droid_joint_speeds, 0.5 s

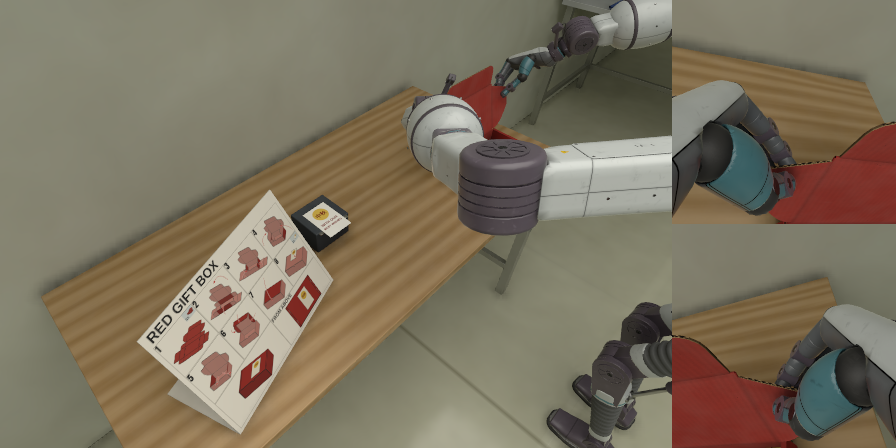R joints 99 57 -96 102 70 -32 87, 769 -159 969, -1 72 -69, 94 -22 -24, 0, tips 21 52 151, 29 70 153, 6 70 154. L joints 107 55 -106 97 86 -26 72, 783 160 970, -8 -73 -68, -96 -14 26, 0, tips 21 -52 151, 30 -68 154, 6 -72 153. Torso joints 499. Base. Camera 144 1055 1697, 54 -43 -72, -65 -76 -4

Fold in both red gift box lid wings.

[-0.22, 0.07, 0.19, 0.41, -1.05, -0.44, 1.15, 1.00, 0.000, 0.000, 0.000, 0.000, 0.000, 0.000, -0.001, -0.003, -0.001, -0.28, 0.14, 0.31, 0.50, -1.51, -0.46, 1.57, 1.00, 0.000, 0.000, 0.000, 0.000, 0.000, 0.000, 0.000, 0.003, 0.001, -0.002, 0.000, 0.000, 0.000]
